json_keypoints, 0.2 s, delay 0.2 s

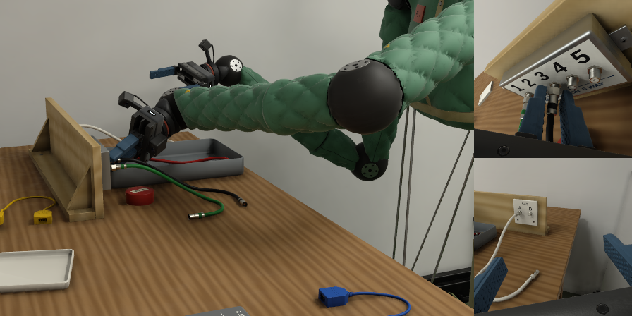R 726 -348 135, 91 41 -7, 41 -87 26, 110. L 903 220 80, 70 63 -33, 10 -55 -83, 17. Camera 977 1631 452, -21 -94 -25, -98 22 0
{"right": {"points": [616.5, -397.5, 143.3, 698.8, -291.8, 117.6, 752.5, -405.1, 151.9]}, "left": {"points": [818.3, 144.5, 120.3, 904.6, 209.6, 65.0, 901.0, 229.8, 95.5]}}

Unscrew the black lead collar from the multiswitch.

{"right": {"points": [616.2, -397.7, 143.5, 698.5, -292.0, 117.6, 752.2, -405.2, 152.1]}, "left": {"points": [821.1, 141.1, 116.1, 906.0, 211.2, 65.0, 902.8, 228.8, 97.1]}}
